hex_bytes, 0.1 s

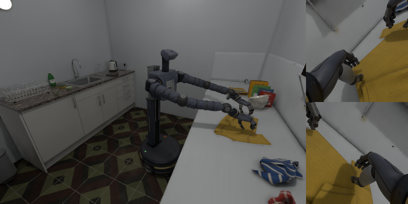R 687 595 853, 35 93 -11, 88 -37 -29, 34, tips 15 22 124, 21 72 125, 4 72 125, -12 72 121, -27 74 109. L 808 596 1059, 22 93 -30, -56 37 74, 35, tips 15 -22 124, 21 -72 125, 4 -72 125, -13 -71 122, -28 -74 109. Base. Camera 1525, -1 41 91, 100 1 0

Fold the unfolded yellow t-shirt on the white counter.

7FF8127EE800800800A3F8008008008008008008008008008008008008008008007F97EB7EE800800800A38800800800800800800800800800800800800800800800800800800
